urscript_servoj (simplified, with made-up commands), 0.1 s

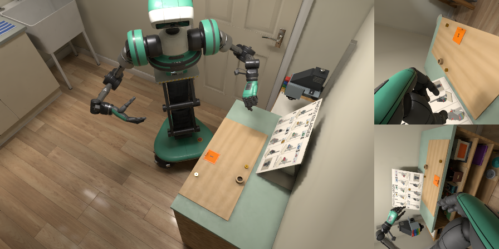R joints -10 37 30 114 115 -89 65, 346 -250 1103, -22 96 16, 71 27 -65, 96, tips 15 -12 123, 21 106 124, 4 106 125, -13 107 122, -28 104 102. L joints -11 50 27 134 57 -74 -38, 423 355 1052, 41 37 -84, -67 74 0, 18, tips 15 -23 124, 15 -70 125, 6 -44 74, -10 -40 66, -22 -39 60. Torso joints 318. Base. Camera 1199 -112 2064, -59 8 -81, 19 98 -4
right: servoj([-0.1683, 0.6450, 0.5160, 1.9974, 2.0141, -1.5532, 1.1391])
right: rq_move(0)
right: set_thumb([0.015, -0.012, 0.123])
right: set_index([0.021, 0.106, 0.124])
right: set_middle([0.004, 0.106, 0.125])
right: set_ring([-0.013, 0.107, 0.122])
right: set_little([-0.028, 0.104, 0.102])
left: servoj([-0.1908, 0.8743, 0.4784, 2.3468, 0.9922, -1.2941, -0.6566])
left: rq_move(206)
left: set_thumb([0.015, -0.023, 0.124])
left: set_index([0.015, -0.070, 0.125])
left: set_middle([0.006, -0.044, 0.074])
left: set_ring([-0.010, -0.040, 0.066])
left: set_little([-0.022, -0.039, 0.060])
set_torso([0.318])
set_base([0.000, 0.000, 0.0000])

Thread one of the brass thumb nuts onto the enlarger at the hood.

right: servoj([-0.1679, 0.6451, 0.5159, 1.9965, 2.0144, -1.5535, 1.1388])
left: servoj([-0.0479, 0.9219, 0.1938, 2.3452, 0.8259, -1.2340, -0.5011])
left: rq_move(205)
left: set_index([0.016, -0.070, 0.125])
left: set_little([-0.021, -0.039, 0.059])
set_base([0.000, 0.000, 0.0001])
